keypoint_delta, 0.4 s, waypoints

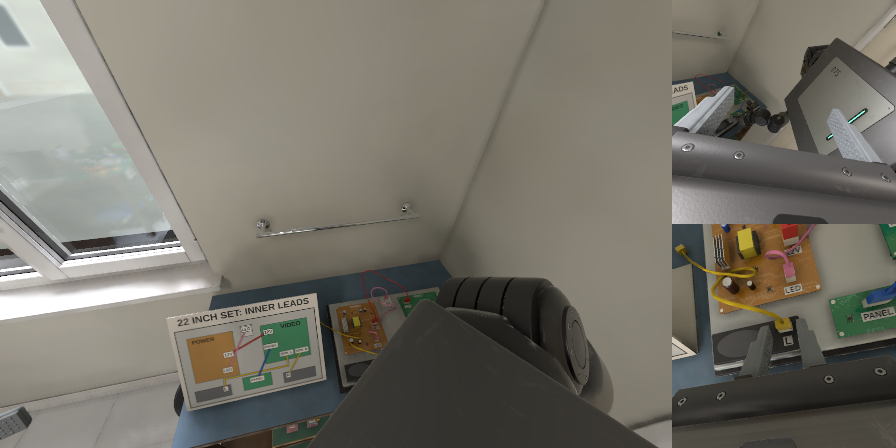R 140 773 282, -12 74 66, 99 1 17, 29. L -275 251 2, 86 7 51, 49 -38 -78, 110. Base. Head -46 38. Camera 855, 0 61 79, 100 0 0

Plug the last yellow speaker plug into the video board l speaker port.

R504444484490499496487494508 L500500499 B500500500
